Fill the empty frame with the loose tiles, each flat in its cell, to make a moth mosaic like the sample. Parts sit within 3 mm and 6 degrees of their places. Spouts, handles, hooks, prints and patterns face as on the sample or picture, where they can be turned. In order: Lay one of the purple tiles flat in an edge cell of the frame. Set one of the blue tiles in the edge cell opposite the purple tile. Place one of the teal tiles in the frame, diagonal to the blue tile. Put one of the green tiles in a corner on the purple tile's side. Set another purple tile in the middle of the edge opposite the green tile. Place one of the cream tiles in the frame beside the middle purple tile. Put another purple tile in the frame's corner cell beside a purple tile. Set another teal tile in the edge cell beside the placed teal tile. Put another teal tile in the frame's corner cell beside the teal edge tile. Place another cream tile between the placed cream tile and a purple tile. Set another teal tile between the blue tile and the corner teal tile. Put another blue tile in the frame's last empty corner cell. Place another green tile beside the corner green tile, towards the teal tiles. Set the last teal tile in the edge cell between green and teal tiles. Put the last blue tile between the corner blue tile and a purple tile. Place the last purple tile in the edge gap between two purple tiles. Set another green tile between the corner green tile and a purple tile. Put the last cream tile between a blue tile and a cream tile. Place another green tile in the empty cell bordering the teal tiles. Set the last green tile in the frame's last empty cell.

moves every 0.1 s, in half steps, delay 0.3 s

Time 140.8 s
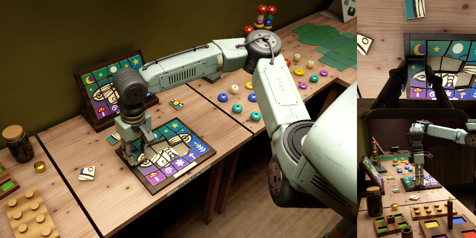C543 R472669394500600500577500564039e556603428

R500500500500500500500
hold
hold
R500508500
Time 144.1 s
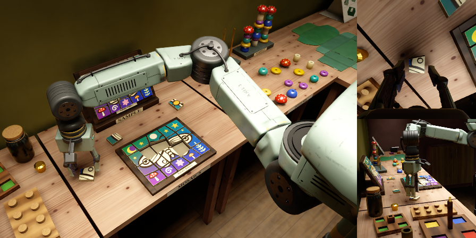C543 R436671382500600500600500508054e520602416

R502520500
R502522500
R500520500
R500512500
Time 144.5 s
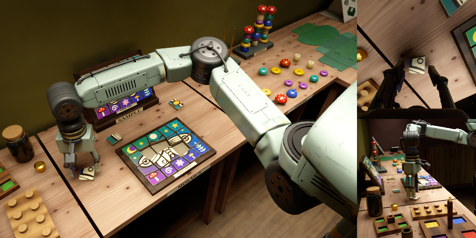C543 R436672382500600500600500508054e519603416

R500508500
hold
hold
R500500500500500500483
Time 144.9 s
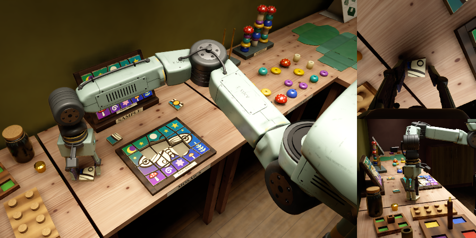C543 R436676382500600500600500508054e519605416

hold
hold
hold
hold
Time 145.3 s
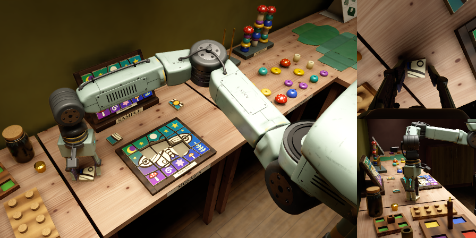C543 R436676382500600500600500508051e519605416

hold
R500500500500500500493
R500500500500500500504
hold
hold
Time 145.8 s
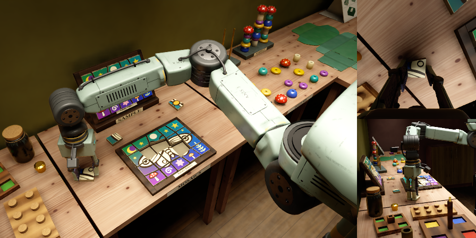C543 R436676382500600500600500508041e519605416

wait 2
R500488500
R500476500500498500500
R504466501500492500500
R511464504500480500500e516480503
R529466510500456500500e529480510
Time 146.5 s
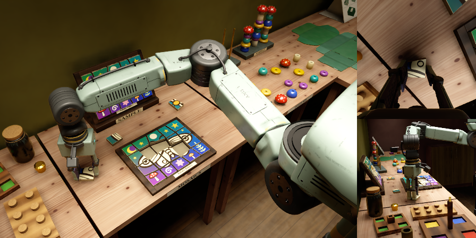C543 R436675382500600500600500509041e519605416

R548472516500430500500e543488519
R561484521500410498500e557504529
R564492524498402498500e559512529
R568498527498394498500e564514528
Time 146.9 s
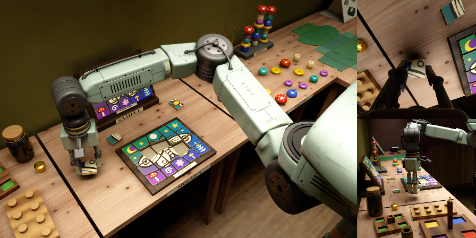C543 R440668383500600501595500530041e522601417

R566498524500396498500e564516526
R566500524500396498500e566520524
R566500524500396498500e565520520
R566500524500396498500e566516516
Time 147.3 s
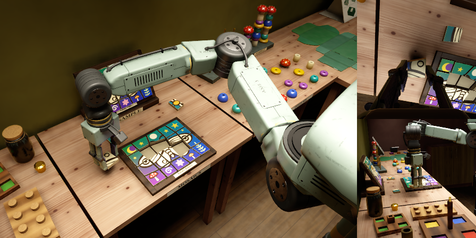C543 R455666389500600500545500589041e539604424

R568500525500394498500e568520515
R566500524498394498500e569524513
R566500524498396498500e568522508
R566500524500396498500e569518504
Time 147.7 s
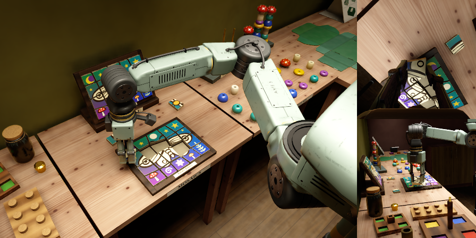C543 R467666393500600501482499598041e549607427

R566500524500396498500e571522503
R566500524500396498500e571528501
R564500524498398498500e574524497
R568502525500394500500e573528491
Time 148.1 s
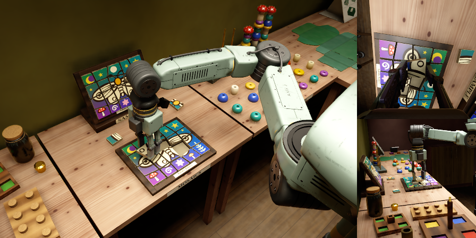C543 R481666398500600501420500560041e564611429

R566506524500396500500e574528487
R560510523500404498500e566530488
R555514520500414498500e556528485
R538512514500438498500e541520490
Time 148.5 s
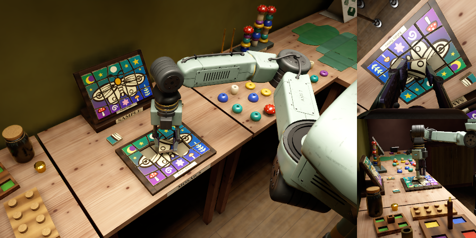C543 R495666403499600500400499491041e579617429

R523512507500464498500e524512493
R507506504500486498500e506502499
hold
hold
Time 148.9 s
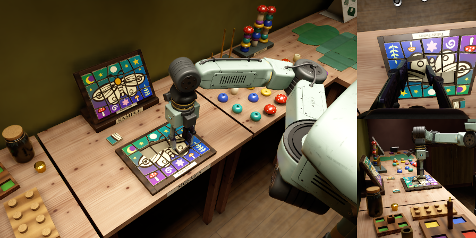C543 R505669407500600500418500442041e592623426

hold
R498506500
R500510500500502502500
R500512498
R500510498
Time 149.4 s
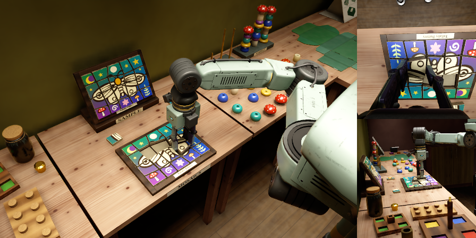C543 R505669407501600501421501439041e592623426

R500508500
R500506500500500500510
R500502500500500500506
hold
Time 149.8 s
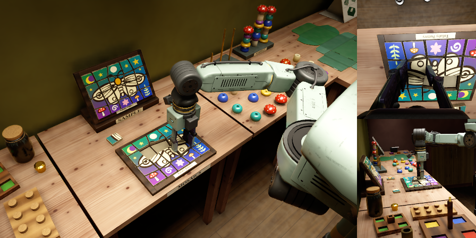C543 R505672407500600500420500440041e593625425

hold
hold
hold
R500490500
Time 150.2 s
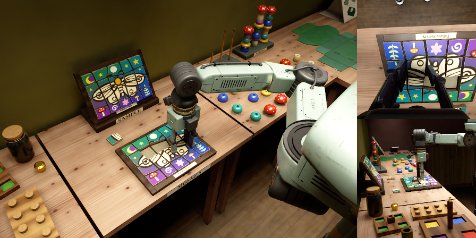C543 R505672407500600500420500440047e593625425

R500482502
R500482510
R499490524500498498500e502466498
R496494558500492500500e507456495
R492494594500488500500e505472497
R491496621500486500500e500494500
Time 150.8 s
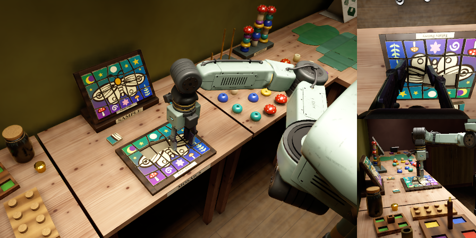C543 R505669408500600500420500440047e593622425

R490500631500486500500e489504504
R490502635500486500500e482504506
R489504637500484500500e469504510
R490508625502484500500e467502509
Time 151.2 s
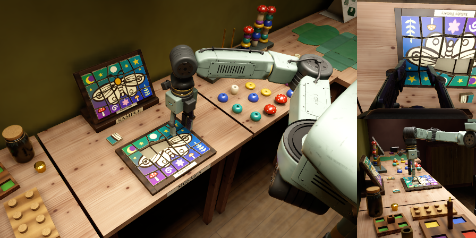C543 R504669425500600500425500434047e593618425

R490508614504486501500e465502509
R493508578502492500500e470502508
R497506544502496500500
R499504516
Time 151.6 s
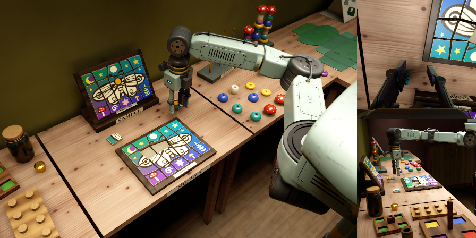C543 R502669452500600499432500426047e588619427

hold
hold
hold
R500510500
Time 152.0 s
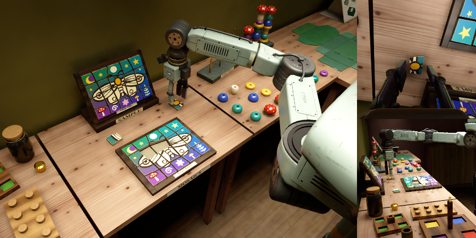C543 R501671463500600500435500424047e584619428

R500522500
R500526500
R500520500
R500512500
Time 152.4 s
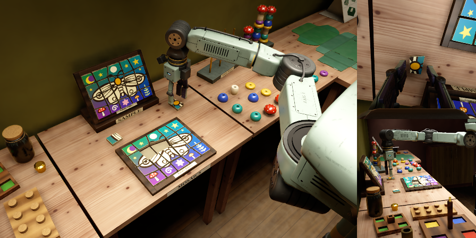C543 R501671463500600500435500424047e584620428

hold
R500502500
R500500500500500500483
hold
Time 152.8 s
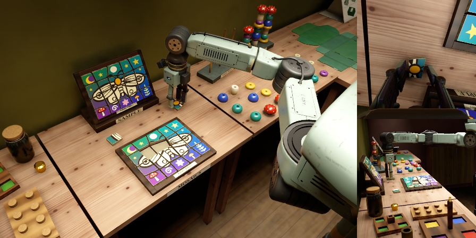C543 R501675463500600500435500424047e584622428

hold
hold
hold
hold
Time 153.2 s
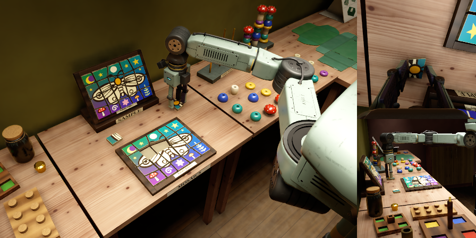C543 R501676463500600500435500424041e584622428

R500500500500500500493
R500500500500500500504
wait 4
R500490500
R498478498
R498466491500508500500
R496460481500518500500e502474498
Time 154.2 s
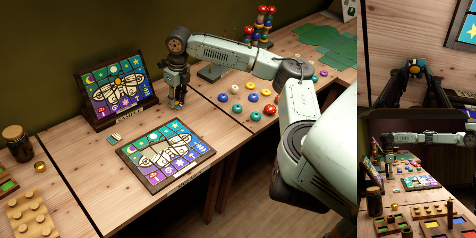C543 R501676463500600500435500424035e584622428

R491462455500542500500e507476497
R484472429500568500500e507480497
R479484408500588500500e502486498
R477490399500596500500e498488500
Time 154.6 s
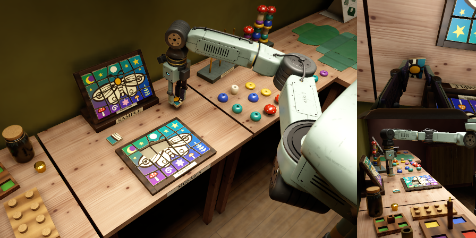C543 R500669461500600501429500430035e584619428

R477496395498600500500e494490501
R477500395498600502500e487488501
R476504393498602502500e481486502
R475508395500602500500e479484504
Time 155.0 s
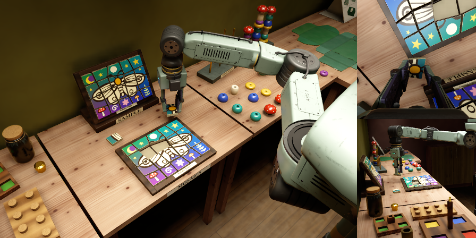C543 R496665442500600501401500484035e585616427

R478512401498598500500e471486504
R481514416498582502500e475486503
R486514440498558502500e481490502
R493510466500534500500e489496502
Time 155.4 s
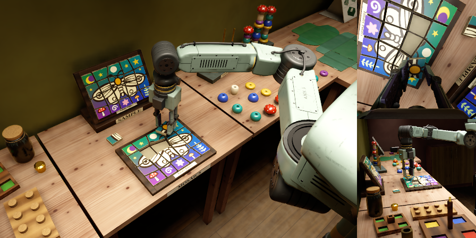C543 R492666420500600501415500553035e582613428

R497504487
R499502496500504500500
R500500500
hold
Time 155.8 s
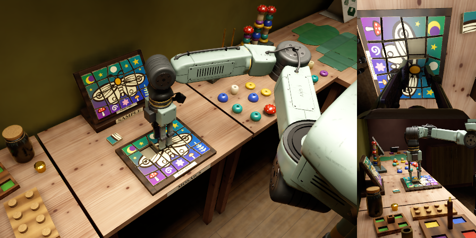C543 R489669409500600501440500580035e577610428

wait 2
R500506500500502500500
R500512500
R500514500
R500512500
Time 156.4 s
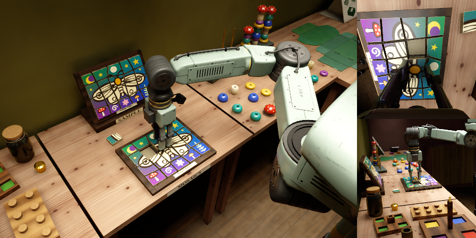C543 R489669409500600501440500580035e577611428

R500508500
R500506500500500500510
R500502500500500500506
hold
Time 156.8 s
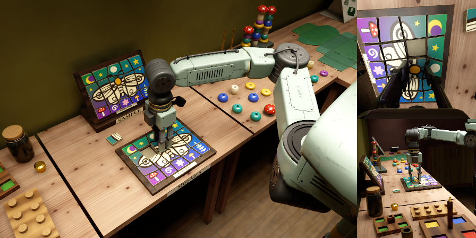C543 R489672409500600501441500581035e577612429

hold
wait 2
R500490500
R500482500500500500507
R491482502500498500500
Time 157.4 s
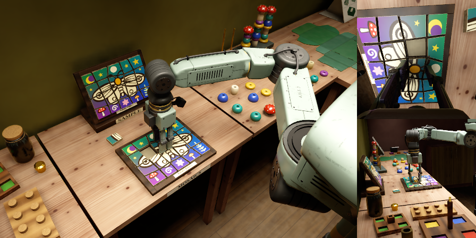C543 R489672409500600500441500581041e577612429

R478490506500496500500
R444494513500492500500
R412498518500488500500e415498506
R387500523500484500500e393496502
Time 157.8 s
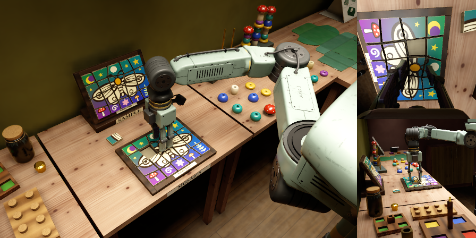C543 R489670409500600500441500580047e577611428

R380504525500482500500e389500495
R382506526502482500500
R393508522502484502500
R425510515502488502500
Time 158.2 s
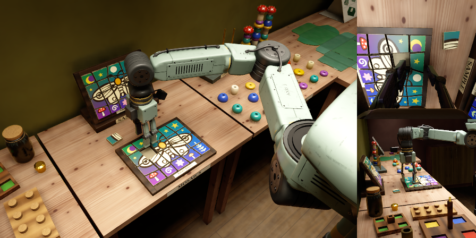C543 R473669413501600500435501576048e561611429

R461508510502494502500
R485504505
R495500503
hold
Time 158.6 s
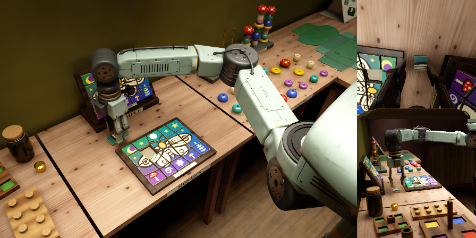C543 R452670417501600500427501568048e542613427

hold
R500512500500498500500
R500522500500496500500
R500524500e504504501
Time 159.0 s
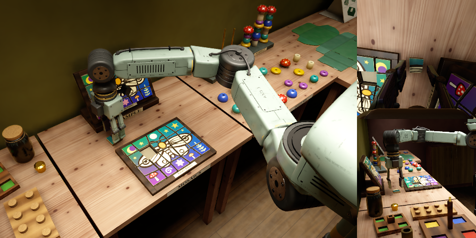C543 R450671418500600500426500567048e540614426

R502520500e504500501
R502512500e502502500
Re498508502
hold
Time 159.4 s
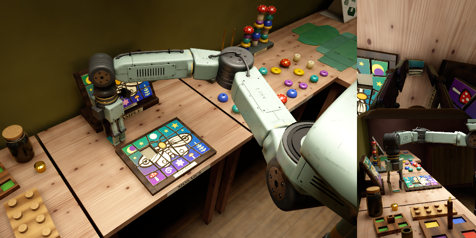C543 R450675418500600500425500566048e540615427

R500500500500500500483
hold
hold
hold
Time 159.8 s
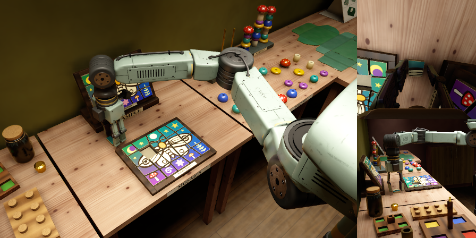C543 R450676418500600500425500566048e540616427

hold
hold
R500500500500500500493
R500500500500500500504
hold
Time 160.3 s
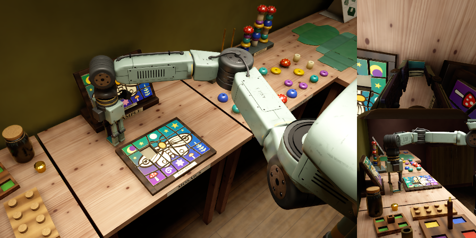C543 R450676418500600500425500566035e540616427

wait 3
R500488500
R500478498
R503466497500506500500
R509462494500516500500
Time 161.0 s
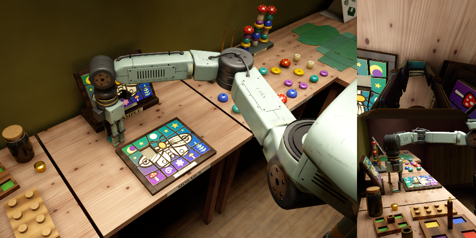C543 R450676418500600500425500566035e540616427

R525464489500540500500e524474503
R539474480500564500500e536476506
R551484474500582500500e543482507
R555490471500590500500e550482507
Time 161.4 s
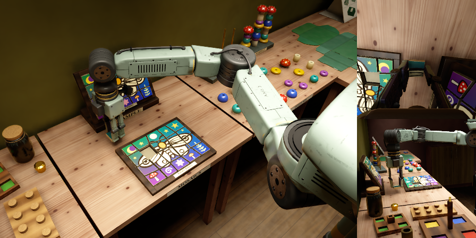C543 R452669417500600500430500572035e541613427

R557496471498592500500e550486507
R557500471498594500500e548486504
R557504471498594500500e549484502
R558508469500592500500e547484500
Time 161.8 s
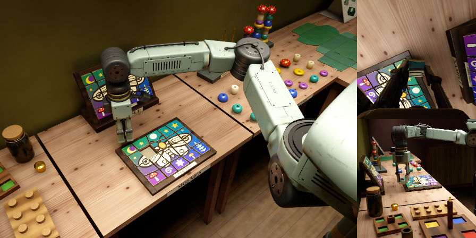C543 R462666411500600501481499598035e550609428

R553510470500588500500e543486499
R546512475498578500500e537488498
R532514484498554500500
R518510492498530498500
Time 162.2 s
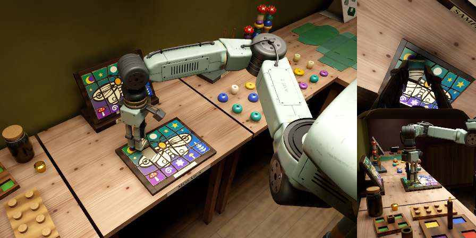C543 R474667405499600501545499589035e560606429

R507506495
R502502498500504500500
R500500500
hold
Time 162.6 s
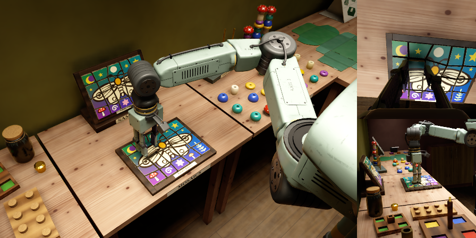C543 R480669402500600500572500569035e566604428

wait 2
R500506500
R500512500
R500514500
R500510500
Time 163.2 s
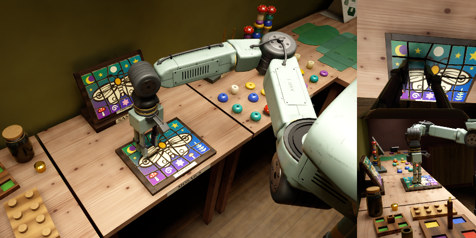C543 R480669402500600500573500569035e566604428

R500506500
R500504500500500500510
R500502500500500500506
R500502500
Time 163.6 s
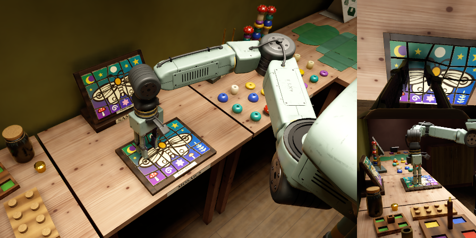C543 R480672402500600500573500569035e566605429

hold
hold
hold
R500490500
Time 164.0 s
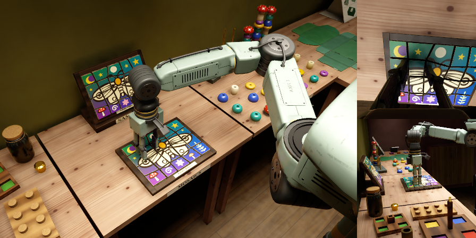C543 R480672402500600500573500569041e566606429

R500478500500500500540
R502460498500500500540
R507446497500500500540
R518430492500500500540e519460490
R530420486500500500540
R541422480500500500540
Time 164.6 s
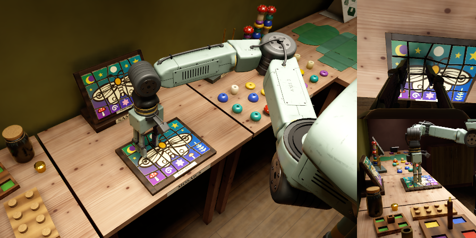C543 R480668402500600500573500569045e566604428

R545432479500500498540
R540450484500500498540
R530466486500500500533
R518482492
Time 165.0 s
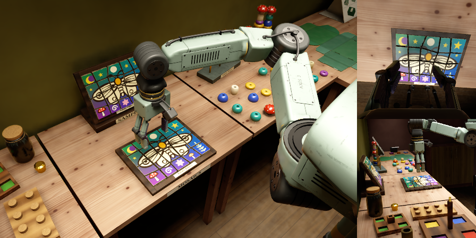C543 R485653399499600500573500569078e572597426

hold
R500500500498500498500
hold
hold
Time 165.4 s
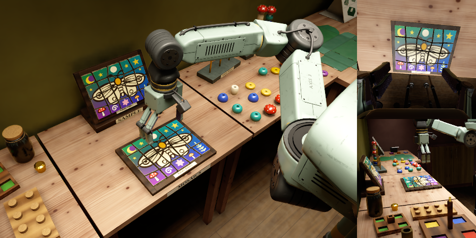C543 R492645396499600501573500569113e578593424

hold
hold
hold
hold
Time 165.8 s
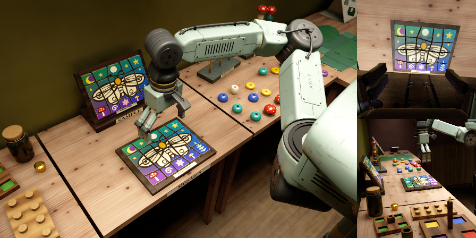C543 R492645396500600500573500569120e577593425

hold
hold
hold
hold
